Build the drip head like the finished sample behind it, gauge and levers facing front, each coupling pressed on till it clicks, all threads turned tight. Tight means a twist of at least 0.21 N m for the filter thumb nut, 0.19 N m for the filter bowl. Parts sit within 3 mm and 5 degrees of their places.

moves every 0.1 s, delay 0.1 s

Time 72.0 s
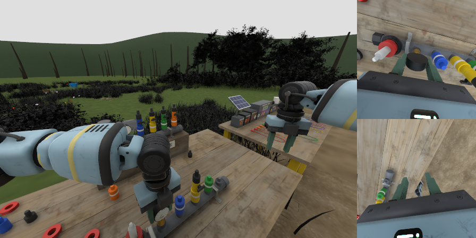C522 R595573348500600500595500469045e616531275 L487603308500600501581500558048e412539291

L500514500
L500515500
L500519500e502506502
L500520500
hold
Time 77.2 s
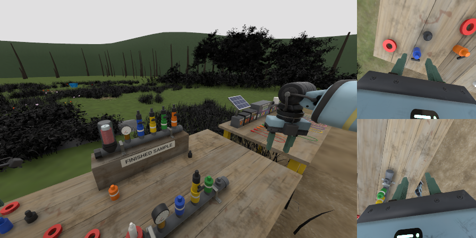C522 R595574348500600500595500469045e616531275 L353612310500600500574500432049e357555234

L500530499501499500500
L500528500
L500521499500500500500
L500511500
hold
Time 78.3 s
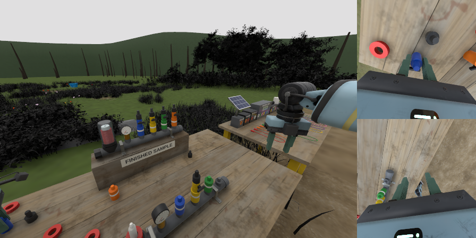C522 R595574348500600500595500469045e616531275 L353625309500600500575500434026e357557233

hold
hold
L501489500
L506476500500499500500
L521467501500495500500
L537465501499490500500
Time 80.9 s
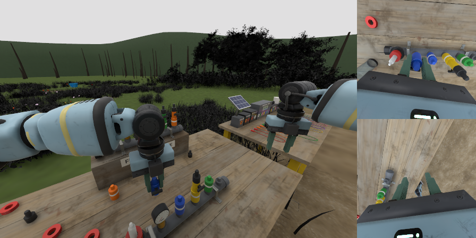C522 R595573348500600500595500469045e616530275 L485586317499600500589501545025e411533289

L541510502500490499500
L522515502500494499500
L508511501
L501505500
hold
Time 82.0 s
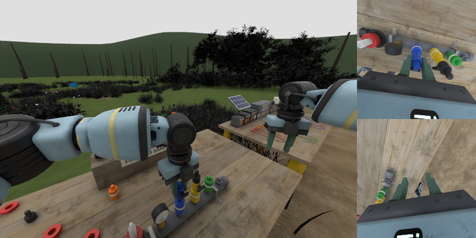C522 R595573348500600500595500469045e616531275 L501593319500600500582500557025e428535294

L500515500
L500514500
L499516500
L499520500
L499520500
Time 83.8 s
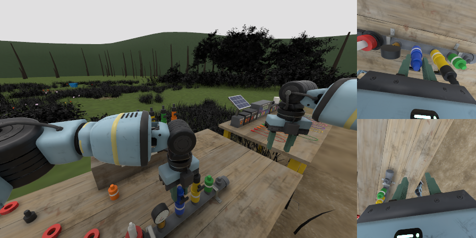C522 R595573348500600500595500469045e616530275 L501597318500600500583500556036e428537294

hold
L500498500
L500490500
L499478500
L494464500
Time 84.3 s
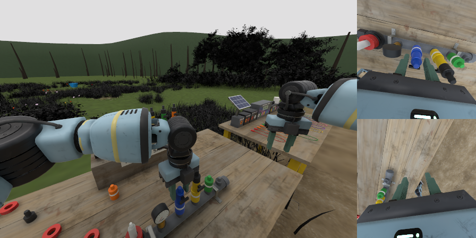C522 R595573348500600500595500469045e616530275 L501594318499600500583501556038e428536294

L485456500
L467466500e470483489
L450483500500500500500e456491487
L442498501e448501485
L441508501500500500511e449510484
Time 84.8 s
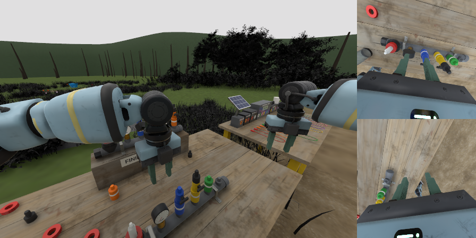C522 R595573348500600500595500469045e616530275 L484578319500600500583500556038e416528289

L441513501e451511481
L442515500
L442515500
L441516501
L441516501
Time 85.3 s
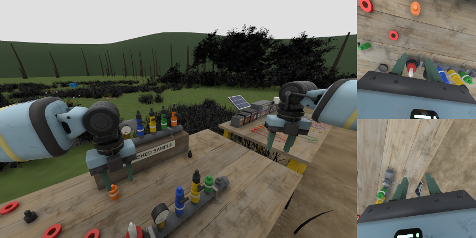C522 R595573348500600500595500469045e616530275 L452585318500600500583500556049e390535278

L443516501e465514470
L443515501e470511470
L443515501e473513470
L442516501500500500500e475514469
L442515501e479513471
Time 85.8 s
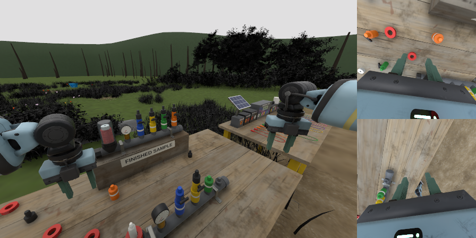C522 R595573348500600500595500469045e616530275 L420594318500600500583500556049e371543262

L442515501e482509471
L442516502
L443515502
L443516501
L444518501
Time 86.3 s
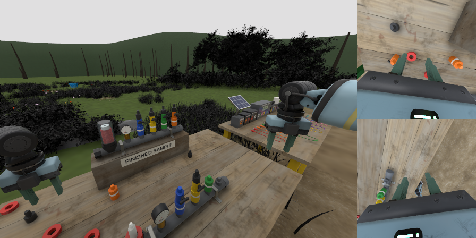C522 R595573348500600500595500469045e616530275 L388603318500600499583500556049e362549247

L449519501501500501500
L462517501
L477515501
L489509501
hold
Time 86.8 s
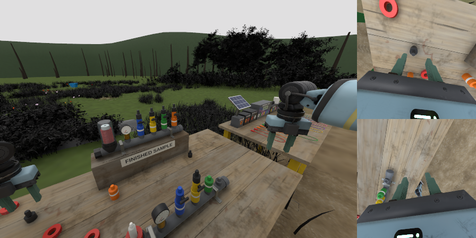C522 R595573348500600500595500469045e616530275 L367612318500600500583500556049e360553242

hold
hold
hold
L499507497500499499500
L498515494
L498524495
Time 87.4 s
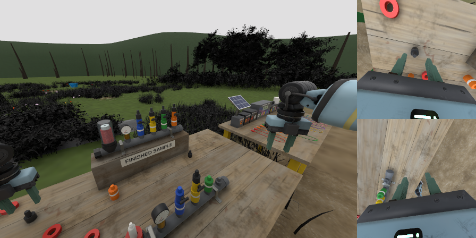C522 R595573348500600500595500469045e616530275 L366614317500600500582500557049e359554241

L500529498e500503501
L500527500e501502503
L500519501
L500511499
hold
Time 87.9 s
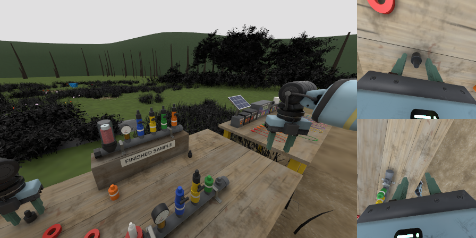C522 R595573348500600500595500469045e616530275 L366626316500600500583500556049e360556241

L500500500
hold
L500500500500500500460
L500500500500500500460
L500500500500500500460
L500500500500500500468
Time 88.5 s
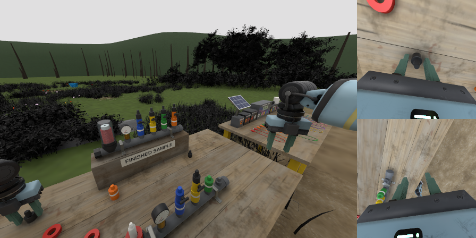C522 R595573348500600500595500469045e616530275 L366627316500600500583500556032e359556241

hold
hold
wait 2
L503489500
L509479500
L525472500
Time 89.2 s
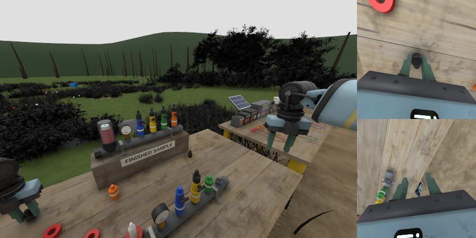C522 R595573348500600500595500469045e616530275 L367624316500600500583500557025e360556241

L542471499
L553473500
L557478499e506490516
L559481499e509489521
L560483500e512489525
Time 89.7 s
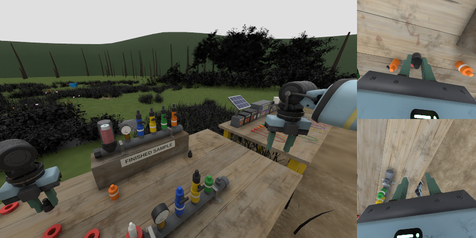C522 R595573348500600500595500469045e616530275 L392610317500600501582500557025e361552245

L560484499
L560483499
L560484500
L560484500499500499500e526485533
L560483500
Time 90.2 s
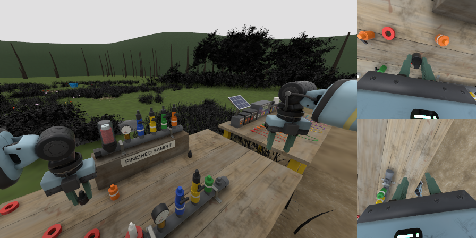C522 R595573348500600500595500469045e616530275 L425601317500600501582500557025e370547260

L559483499
L559483500500500500500
L559484500
L560483500500499500500e543484528
L560483500e546483525
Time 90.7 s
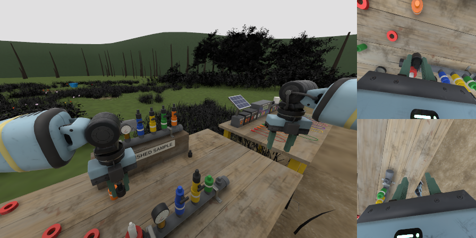C522 R595572348500600500595500469045e616530275 L458591317500600500582500557025e388538278

L560483500e549484522
L559485500
L558487500
L556489500
L544496500
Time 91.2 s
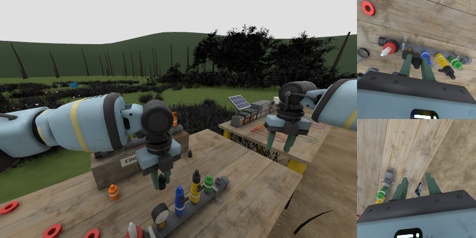C522 R595573348500600500595500469045e616530275 L490583318500600500582500558025e415532290

L528502500
L513503500e512498501
hold
hold
hold
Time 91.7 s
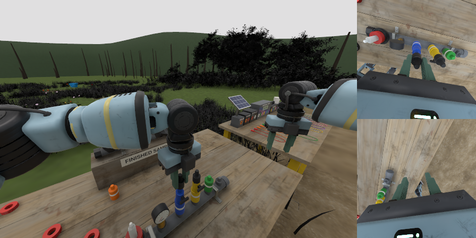C522 R595573348500600500595500469045e616530275 L501583318500600500582500557025e428530293

hold
L499506501
L499513502
L499516502
L499516501
L499516501
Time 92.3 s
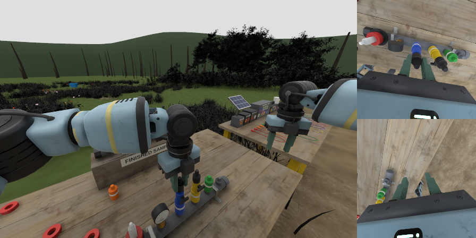C522 R595573348500600500595500469045e616530275 L501587318501600500582500557025e428533293

L499515501
L499517501
hold
hold
L499516501
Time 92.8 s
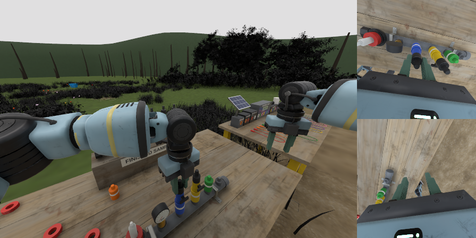C522 R595573348500600500595500469045e616531276 L501589319501600501582499557025e428534294

L499515501
L499507501
L499500501
L499498501
hold
hold
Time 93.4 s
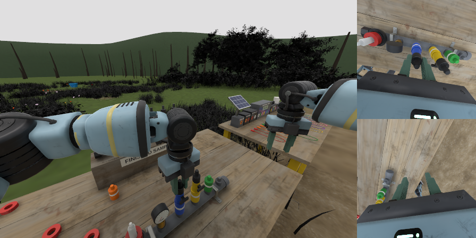C522 R595573348500600500595500469045e616530275 L501589318501600500582499557025e428534294

hold
L499498501500500500513
hold
hold
hold
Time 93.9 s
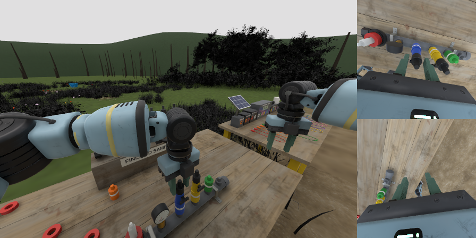C522 R595573348500600500595500469045e616530275 L501589318501600501582499557038e427534294

L500498500
L500489500
L499477500e501486496
L492463500e497479493
L482455501
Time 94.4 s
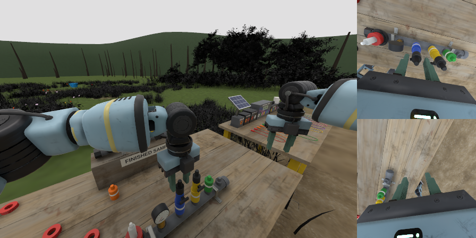C522 R595573348500600500595500469045e616530275 L501584318501600500582499557038e428531293

L463468502
L447488503
L439504504e449507487
L439513504499500501527e450509484
L440517504
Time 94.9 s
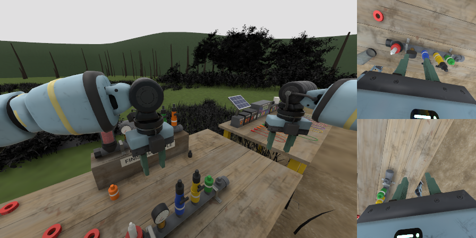C522 R595573348500600500595500469045e616530275 L479571320501600501582499557038e410527287

L441519504500500500500
L440519504
L440519504e460514474
L441518504
L441518504
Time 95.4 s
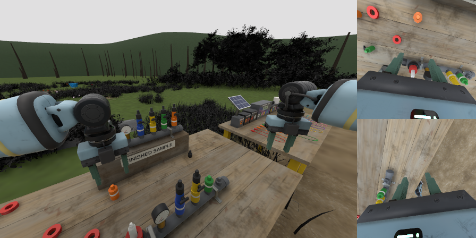C522 R595573348500600500595500469045e616530275 L446582321501600500582499557065e385536275

L441518504
L440519505
L440519505e478510473
L440519504
L441518504
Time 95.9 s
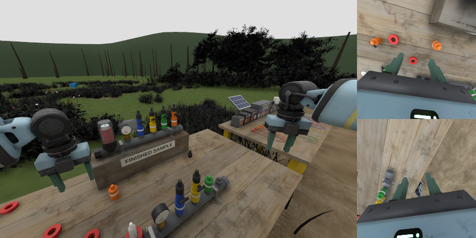C522 R595573348500600500595500469045e616530275 L413592323501600500582500557065e370544260

L441519505
L441518505
L440518504
L440518504e494505490
L440519505e498505495
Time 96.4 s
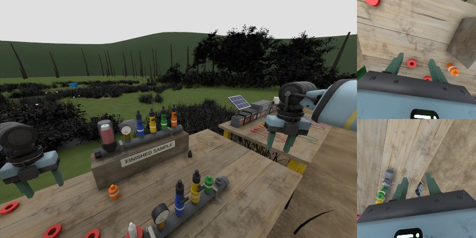C522 R595573348500600500595500469045e616531275 L380602324500600499582500557065e363550250

L441518505e500505500
L441520505e502504504
L443521505501500501500
L447521505
L461519505
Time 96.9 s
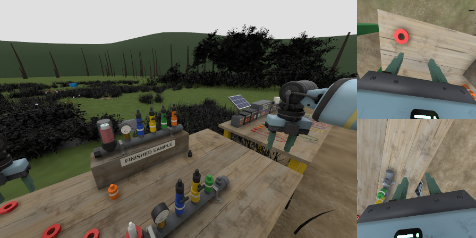C522 R595572348500600500595500469045e616530275 L348612325500600499582500557065e364552251

L476517503
L490509502
L497503501
L500500501
hold
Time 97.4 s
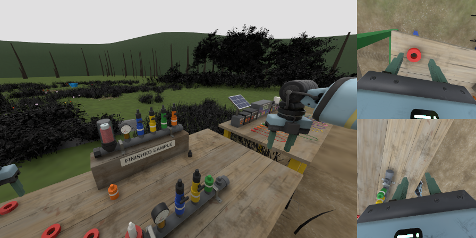C522 R595572348500600500595500469045e616530275 L335619326500600500582500557065e367555256

hold
L499508497501499500500
L498516494501499499500
L498520494
L499519498
L500512500
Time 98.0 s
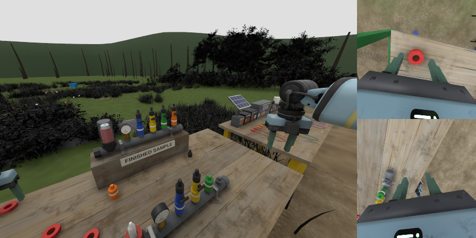C522 R595572348500600500595500469045e616530275 L335624324500600500582499558065e366558255

hold
hold
hold
L500500500500500500460
L500500500500500500460
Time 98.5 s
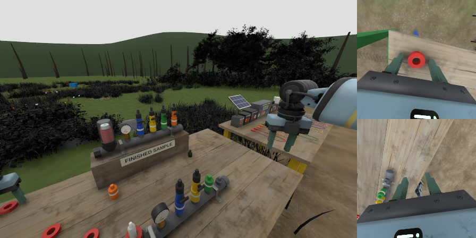C522 R595572348500600500595500469045e616530275 L335627324500600501582499558065e366559255

L500500500500500500460
L500500500500500500460
L500500500500500500490
L501500500500500500490
L501500500500500500490
hold
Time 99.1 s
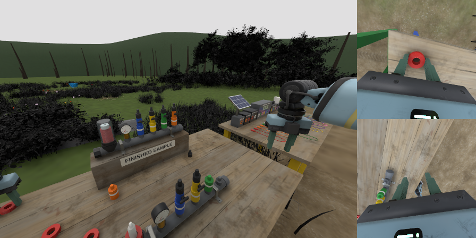C522 R595572348500600500595500469045e616530275 L335627324500600500582499558041e366559255

hold
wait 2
L502489499
L508479498
L523474495
L537474491e489485476
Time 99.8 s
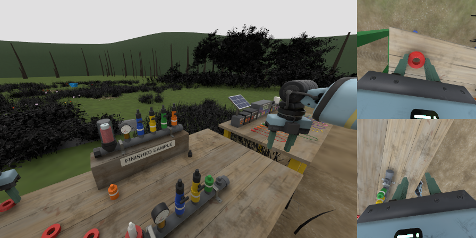C522 R595572348500600500595500469045e616530275 L338622324500600501581499558041e365557253

L548476488499500500500
L555480487
L559484486
L560483486
L561484486
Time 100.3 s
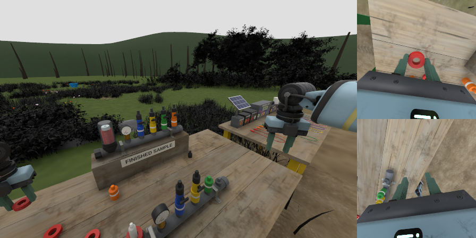C522 R595574348500600500595500469045e616531275 L366612319499600501581500558041e360554242

L561485486
L561485486e502493508
L561485486499501499500e504492512
L561485486e507492517
L561485487e511490521
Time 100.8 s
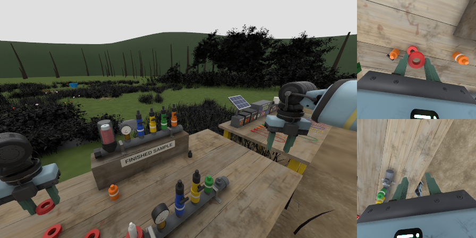C522 R595573348500600500595500469045e616530275 L398603311500600501582500558041e360551243

L560484487
L560485486499500500500
L560485487
L560485487e525484534
L560485486e530482535
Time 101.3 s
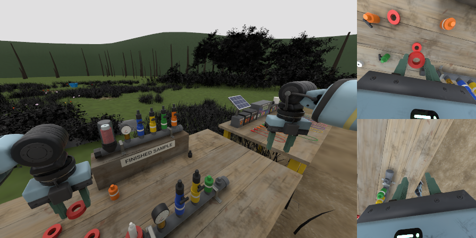C522 R595573348500600500595500469045e616530275 L432594305500600500582500558041e368545258

L560485486e534482535
L559487487e539484535
L558490487e541483532
L548495489
L533501493
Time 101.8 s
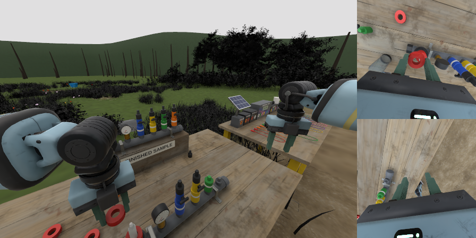C522 R595573348500600500595500469045e616531275 L464587298500600501582500557041e387536277

L517504497
L505502499
hold
L500500500
hold
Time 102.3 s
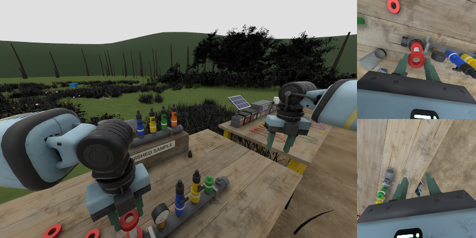C522 R595573348500600500595500469045e616531275 L470588297501600501582499558041e395534282

hold
hold
L500507500
L500514501
L500517501
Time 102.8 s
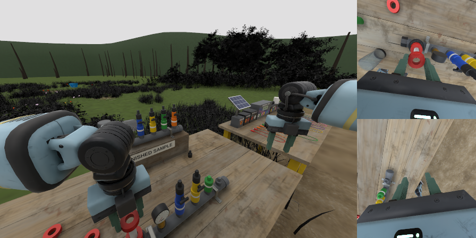C522 R595573348500600500595500469045e616531275 L470591297500600500582499557041e395535282

L500517500
L500521500
L500524500
L500522500
L500517500
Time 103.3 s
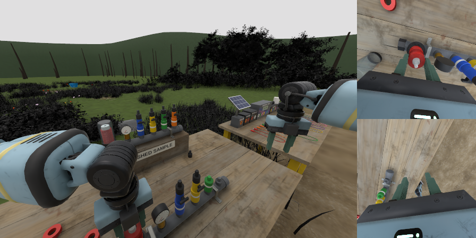C522 R595573348500600500595500469045e616531275 L470602297500600500582499557041e395541283

L500510500
hold
hold
hold
L500502500499500501513
hold
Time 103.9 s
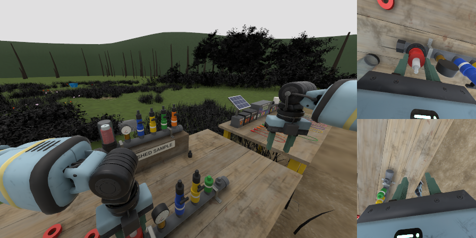C522 R595573348500600500595500469045e616531275 L470605297501600501582499557041e394543284

hold
hold
L499493501
L497482503e497489496
L486484511e489490491
